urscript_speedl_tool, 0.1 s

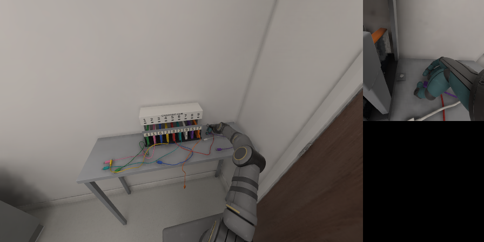R 196 630 718, -50 85 19, 36 0 93, 11, tips 14 23 91, 14 56 92, 6 37 62. Base. Camera 1504, 0 59 81, 100 0 0

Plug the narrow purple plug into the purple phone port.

speedl(in_tool([-0.028, 0.003, 0.012, 0.00, 0.00, 0.00]), a=5)
rq_move(221)
set_thumb([0.000, 0.000, 0.000])
set_index([0.000, 0.000, 0.000])
set_middle([0.000, 0.000, 0.000])
set_base([0.000, 0.000, 0.00])
